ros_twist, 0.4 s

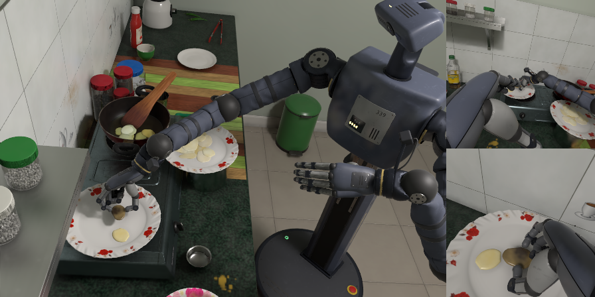R 778 -349 159, 35 34 -87, 77 -63 6, 21, tips 17 22 106, 17 71 107, 6 44 68, -9 41 60, -21 40 54. L 463 36 435, -20 -78 -60, -86 43 -27, 96, tips 15 12 123, 21 -106 124, 4 -106 125, -13 -107 122, -28 -104 102. Camera 1179 304 1110, -58 -46 -67, -69 71 11

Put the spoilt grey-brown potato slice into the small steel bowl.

right_twist: {linear: {x: -0.117, y: 0.167, z: 0.057}, angular: {x: -0.25, y: -0.41, z: 0.26}}
right_gripper: {position: 0.017}
right_thumb: {thumb_x: 0.000, thumb_y: 0.000, thumb_z: 0.000}
right_index: {index_x: 0.000, index_y: 0.000, index_z: 0.000}
right_middle: {middle_x: 0.000, middle_y: 0.000, middle_z: -0.004}
right_ring: {ring_x: 0.000, ring_y: 0.000, ring_z: 0.000}
right_little: {little_x: 0.000, little_y: 0.000, little_z: 0.000}
left_twist: {linear: {x: 0.000, y: 0.000, z: 0.000}, angular: {x: 0.00, y: 0.00, z: 0.00}}
left_gripper: {position: 0.096}
left_thumb: {thumb_x: 0.000, thumb_y: 0.000, thumb_z: 0.000}
left_index: {index_x: 0.000, index_y: 0.000, index_z: 0.000}
left_middle: {middle_x: 0.000, middle_y: 0.000, middle_z: 0.000}
left_ring: {ring_x: 0.000, ring_y: 0.000, ring_z: 0.000}
left_little: {little_x: 0.000, little_y: 0.000, little_z: 0.000}
